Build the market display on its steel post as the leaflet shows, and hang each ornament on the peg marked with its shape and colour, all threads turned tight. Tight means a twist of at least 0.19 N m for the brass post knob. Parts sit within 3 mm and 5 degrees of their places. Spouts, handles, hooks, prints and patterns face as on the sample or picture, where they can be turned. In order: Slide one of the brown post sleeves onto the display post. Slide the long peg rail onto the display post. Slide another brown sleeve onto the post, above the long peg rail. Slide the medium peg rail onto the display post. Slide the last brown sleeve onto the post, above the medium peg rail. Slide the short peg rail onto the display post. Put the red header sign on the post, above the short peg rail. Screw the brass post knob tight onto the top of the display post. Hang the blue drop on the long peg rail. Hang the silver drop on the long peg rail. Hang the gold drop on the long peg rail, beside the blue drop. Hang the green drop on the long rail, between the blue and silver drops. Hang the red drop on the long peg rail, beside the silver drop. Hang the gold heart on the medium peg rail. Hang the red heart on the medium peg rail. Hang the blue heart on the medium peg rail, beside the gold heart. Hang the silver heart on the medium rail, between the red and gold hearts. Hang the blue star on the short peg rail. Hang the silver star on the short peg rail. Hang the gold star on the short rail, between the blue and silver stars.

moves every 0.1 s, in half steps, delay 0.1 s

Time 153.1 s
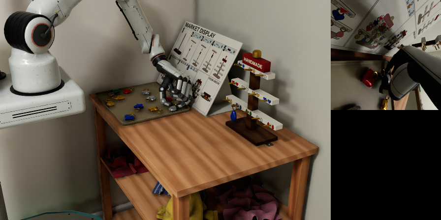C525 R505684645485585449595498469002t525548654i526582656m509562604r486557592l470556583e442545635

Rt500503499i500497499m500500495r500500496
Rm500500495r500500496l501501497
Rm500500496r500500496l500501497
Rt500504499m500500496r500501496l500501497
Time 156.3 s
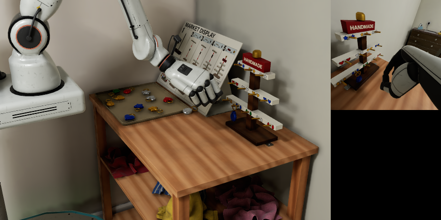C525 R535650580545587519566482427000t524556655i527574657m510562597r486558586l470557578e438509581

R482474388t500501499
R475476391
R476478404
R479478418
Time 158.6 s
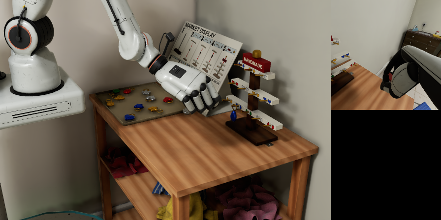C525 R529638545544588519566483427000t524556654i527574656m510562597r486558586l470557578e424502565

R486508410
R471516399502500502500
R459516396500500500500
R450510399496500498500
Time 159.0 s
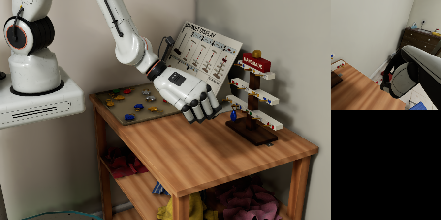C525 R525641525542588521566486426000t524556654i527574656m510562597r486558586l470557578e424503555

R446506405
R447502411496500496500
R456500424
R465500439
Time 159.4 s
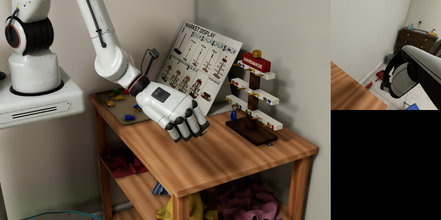C525 R515642506544587520566483427000t524556654i527574656m510562597r486558586l470557578e422504548

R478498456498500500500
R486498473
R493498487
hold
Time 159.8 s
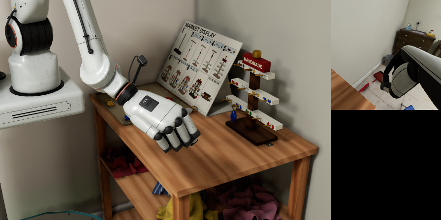C525 R509642496545587519566482427000t524556654i527574656m510562597r486558586l470557578e420505543

Ri500499499
Rt500501499
R501500508t500500501i500500501
R502502520502496502500t500493508i499507507m500500502r500500502l501499502
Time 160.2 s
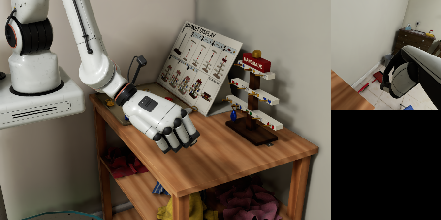C525 R509642495545587519566482427000t524556654i527574656m510562597r486558586l470557578e420505543

R505504539504490504500t498475519i496529519m499500503r500501504l500500502
R511508561505486508500t500464520i495537519m499502505r500501505l500500502
R515512582507482513500i497528512m500500503r500500503l500500502
R520514600509480515500t499484505i498515504m500499505r500500503l500500502
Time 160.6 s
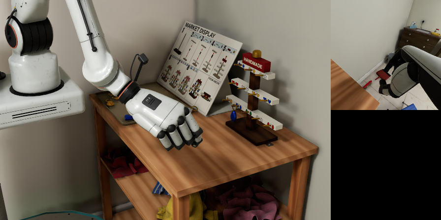C525 R511644506539589525572488432035t523528674i522606676m509563601r486559590l469557580e421504546

R521516610511478515500t498496501r500499502l500500502
R520518616513478515500r500499502l500500502
R518518618513480513500t499500500i501500500m500500501
R516518622511480511500i500499500r500499501l501499501
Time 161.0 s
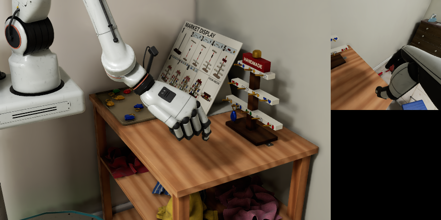C525 R515648531524590537583502444047t522519676i521615678m509562605r486558593l469557583e425504552

R514518620509480511500l501499501
R512518619509482509500l501499501
R510518619509482507500
R507518623509482507500
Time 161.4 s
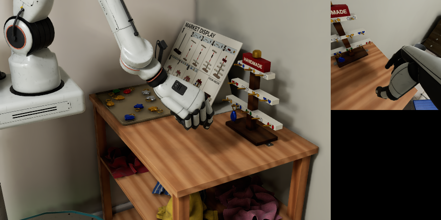C525 R517652557511588545589512456047t521519676i521614678m509562605r486557594l470555584e430505559

R506518621508484505500
R504518619508486503500
R502518623506484501500
R500518620504484498500
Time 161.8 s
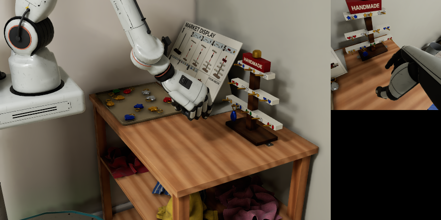C525 R518656584501586550593517468047t521519676i521614678m509562605r486557594l470555584e436507567

R496520620504486498500
R493522624504486498500
R492522620504486496500
R490524620503486494500
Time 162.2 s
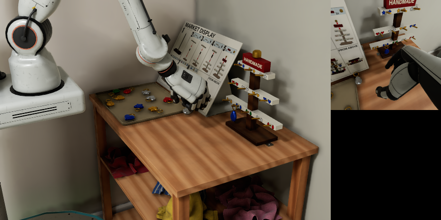C525 R517660608496586551596517478047t521519676i521614678m509562605r486557594l470555584e440510575

R488524613501486494500
R487526601500486496500
R489524579500488496500
R494520548502490498500
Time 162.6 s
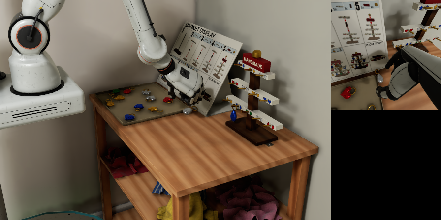C525 R515666633493586550598515488047t521519676i521614678m509562605r486557594l470555584e445514588

R496516526502492498500
R497508508
R500500500502498500500
R500498498
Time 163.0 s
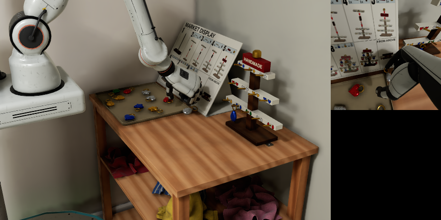C525 R513670640491586550599514494047t521519676i521614678m509562605r486557594l470555584e448518592

hold
R498502498
R498510496
R499520494
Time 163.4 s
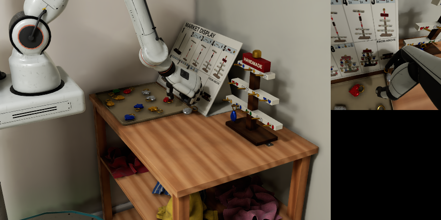C525 R514671640490586551599514495047t521519676i521614678m509562605r486557594l470555584e449519592

R498524498
R498526502
R498524504
R498518502
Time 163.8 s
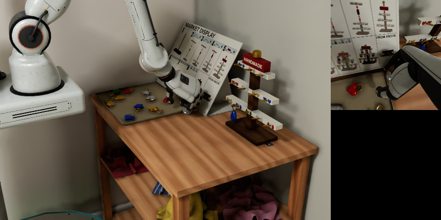C525 R513676640490586551599514495047t521519676i521614678m509562605r486557594l470555584e453523593

R498510500
R499502494
R498500480
R497500464
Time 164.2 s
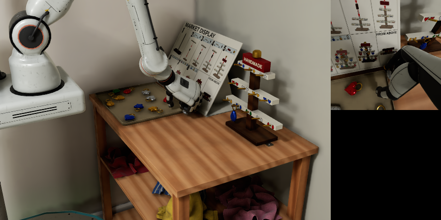C525 R513679640490586551599514495047t521519676i521614678m509562605r486557594l470555584e454524593

R496498451
R494498449
R496498449
R496500449
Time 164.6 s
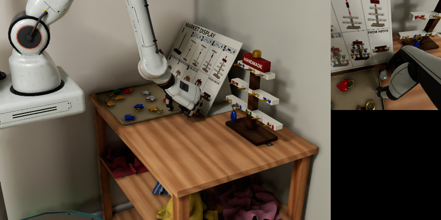C525 R513679630491586551599514495047t521519676i521614678m509562605r486557594l470555584e455523586

R496500448
R496498448
R496498448
R496498449
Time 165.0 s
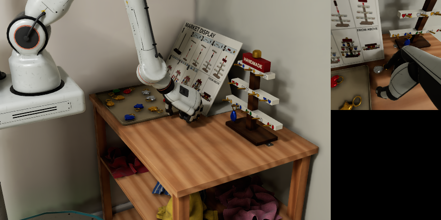C525 R512679620491586551599514495047t521519676i521614678m509562605r486557594l470555584e456523581

R496500449
R496498449
R496498455
R497498466
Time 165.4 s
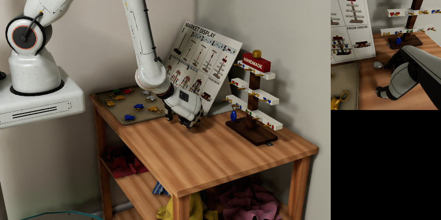C525 R512679609490585551599514495047t521519676i521614678m509562605r486557594l470555584e456522573

hold
R498500496
hold
hold
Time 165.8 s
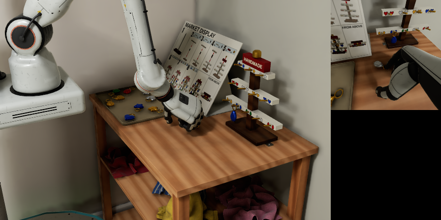C525 R511679604490585551599514495047t521519676i521614678m509562605r486557594l470555584e456522570

R503486506496498496500t500502498i500496493
R509476515491496493500t500507491i501490483
R522476530483492488500t501511482i502489479
R535482541479486484500t501508484i502491485
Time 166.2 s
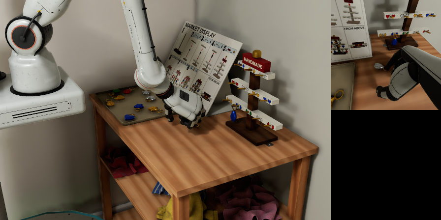C525 R513676606493588546599510496037t522524672i522605667m509562605r486557594l470555584e453519574

R540494544477484484500t500502491i501497494
R541504538479484486500t501504494i500498499
R530510527485488491500i500499500
R517512513491492493500t502504496
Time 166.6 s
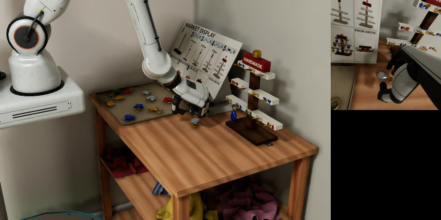C525 R521675614497595533600501506029t522530658i523600656m509562605r486557594l470555584e453520581

R506506504494496496500t501502499
hold
hold
hold
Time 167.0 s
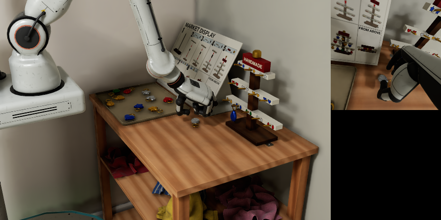C525 R524677615499596527599498510024t524535655i524599656m509562605r486557594l470555584e454522583

hold
hold
R498498498
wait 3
R498502500500494500500
R498506500500488500500
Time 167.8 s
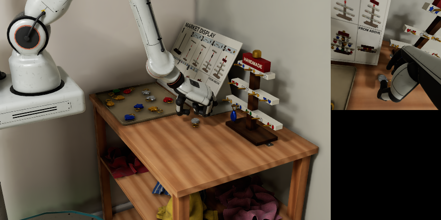C525 R524677615499596528599498511024t524535655i524599656m509562605r486557594l470555584e455522582

R498510500500488500500
R496514500500488500500
R496520502502492498500
R498526502
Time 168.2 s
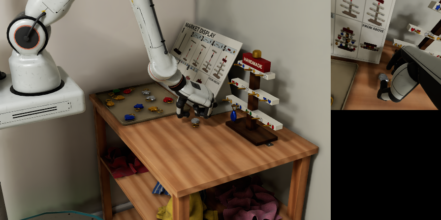C525 R524680615496596527598498520024t524535655i524599656m509562605r486557594l470555584e458525581

R498526502500500500500
R498520500
R498510500
hold
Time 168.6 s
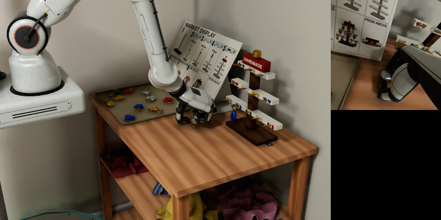C525 R523685616496596527598498520024t524535655i524599656m509562605r486557594l470555584e461528582

hold
Rt500503500i500497500
Rt500505500i500495500
Ri501495500
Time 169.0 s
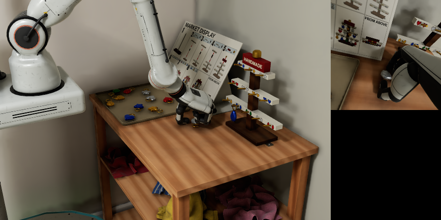C525 R523686616496596527598498520021t524537655i524596657m509562605r486557594l470555584e461528582

Ri501495500
Rt501502500i501495500
Rt500502500i500495500
Rt500502500i500495500
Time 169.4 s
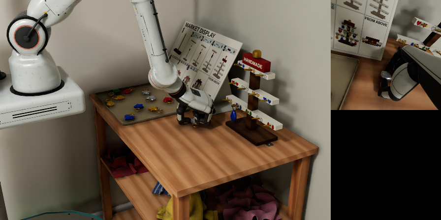C525 R523686616496596527598498520014t524541655i525590657m509562605r486557594l470555584e461528582

Rt500503500i500495500
Rt500499499i500499499
Rt500501498i500498498m500500498r500500498l500500498
Rt500502498i500497498m500500495r500500496l501500496
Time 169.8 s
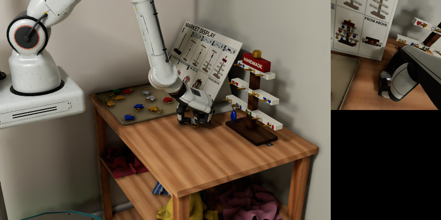C525 R523686616496596527598498520013t524541654i525589656m509562605r486557593l470555584e461528582

Rt501504499i501496499r500500496
Rm500500495r500500496l501501496
Rm500500496r500500496l501501496
Rt500504499i500496499m500500496r500500496
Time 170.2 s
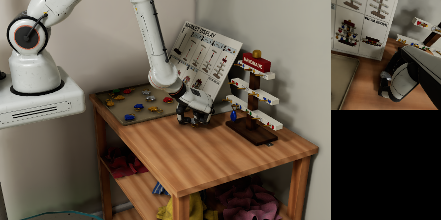C525 R523686616496596527598498520012t525541654i525588656m509562598r486557588l470556579e461528582

Rm500500496r499501496l500501497
R498490500498496496500m500500496r499501496l500501497
R500482498493490489500
R500474496489482483500m500501497r500502498l500501498
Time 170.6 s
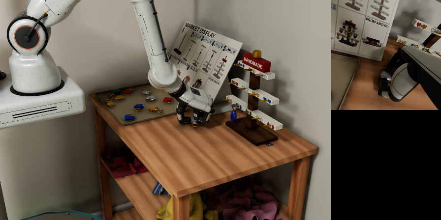C525 R524684615499597525597495524012t524542654i525587657m509562594r486557583l470557575e460527582

R503470492486476479500
R509468485482472472500
R514468477481468468500m500501499r499502499
R519472471481466466500
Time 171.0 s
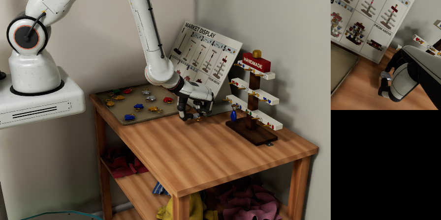C525 R527677612515598513587480545012t524542654i525587657m509563592r486559582l469558574e457524580

R521478470481466468500
R523482466481466468500
R525484464481466468500
R527488462479466466500
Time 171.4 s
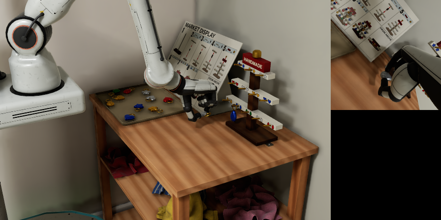C525 R533673604537593505566470569012t524542654i525587657m509564591r485560582l469558574e458524573

R530490460479466466500
R530492460481468468500
R530496458481468468500
R532496457481466466500
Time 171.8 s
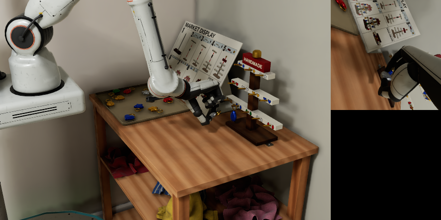C525 R541671596558581503537470588012t524542654i525587657m509564591r485560582l469558574e461529565

R532498457481466466500
R532500459479468468500
R534502459479468468500
R536502459479466466500
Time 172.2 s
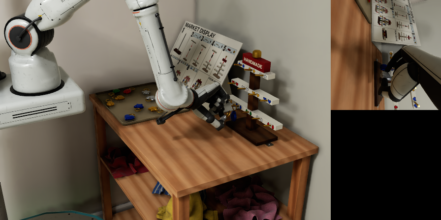C525 R549670588574567508510478597012t524542654i525587657m509564591r485560582l469558574e464534558

R535504461479468468500
R533504463481468468500
R535504465479468468500
R535506469479468468500
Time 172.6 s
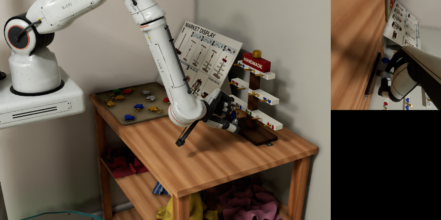C525 R559670579586546521477498597012t524542654i525587657m509564591r485560582l469558574e468545548

R534508475479470468500
R529508484482474472500
R525506490484478477500
R518502496487482483500
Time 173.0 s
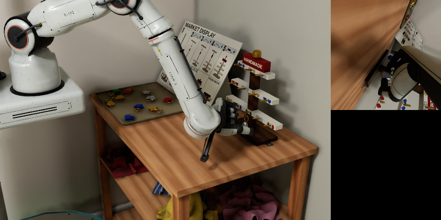C525 R566672576588531535459518589012t524542654i525587657m509564591r485560582l469558574e471554544

R512502501491488489500
R504500502497496494500
hold
hold
